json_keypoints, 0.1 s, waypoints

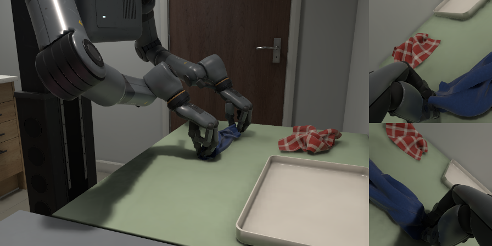R 365 7 18, 3 1 -100, 100 2 3, 0, tips 17 35 124, 24 51 125, 6 50 124, -13 40 59. L 402 231 17, -1 0 -100, -99 13 1, 0, tips 15 -35 125, 24 -50 125, 6 -48 124, -13 -40 64. Base. Camera 641 -837 333, -36 90 -26, 93 37 0
{"right": {"points": [360.7, 6.3, 137.9, 354.6, 6.7, 17.6, 374.6, 7.2, 18.3], "thumb": [16.5, 34.7, 123.9], "index": [23.8, 50.6, 124.9], "middle": [5.6, 49.8, 124.0], "ring": [-13.3, 40.3, 58.8]}, "left": {"points": [402.8, 231.7, 137.2, 392.1, 232.5, 17.2, 411.9, 229.9, 17.1], "thumb": [15.1, -35.5, 125.0], "index": [23.7, -49.9, 124.8], "middle": [5.6, -47.7, 124.2], "ring": [-13.2, -40.2, 64.3]}, "base": [0.0, 0.0, 0.000]}

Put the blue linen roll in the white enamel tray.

{"right": {"points": [361.8, 6.0, 133.5, 355.1, 5.9, 13.3, 375.1, 6.4, 13.8], "thumb": [22.6, 74.8, 103.7], "index": [22.0, 29.9, 114.2], "middle": [5.6, 33.6, 112.9], "ring": [-13.2, 41.1, 58.0]}, "left": {"points": [403.6, 232.9, 131.6, 393.1, 233.4, 11.7, 413.0, 230.7, 11.6], "thumb": [22.6, -80.0, 101.6], "index": [21.7, -27.8, 113.6], "middle": [5.6, -29.5, 112.7], "ring": [-13.1, -40.2, 63.6]}}
